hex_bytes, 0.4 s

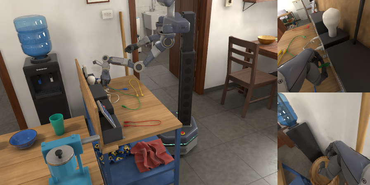R -162 664 2163, -59 57 -57, -70 0 71, 12, tips 17 28 106, 17 66 108, 6 44 74, -10 40 66, -21 40 59. L -356 775 1622, -37 92 -14, -36 0 93, 0, tips 17 -37 106, 18 -58 109, 6 -45 63, -10 -43 56, -22 -42 51. Base. Camera 815, -3 46 89, 100 6 0

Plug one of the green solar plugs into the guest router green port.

800800800800800800DFE800800800800800800800800800800800800800800800864816814800800800FFF800800800800800800800800800800800800800800800800800800
